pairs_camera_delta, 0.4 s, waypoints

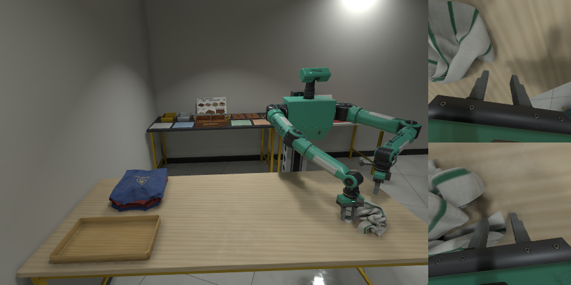R 671 378 1142, 4 96 26, -100 4 -1, 39. L 872 257 1225, 4 94 34, 64 -29 72, 40. Base. Camera 797, -3 -94 -35

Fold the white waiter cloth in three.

R: position x=+0 y=+13 z=+5 rotation rx=-0.1 ry=+0.0 rz=+0.0 | L: position x=+0 y=+0 z=+0 | base forward=+0 left=+0 turn_left=+0.0
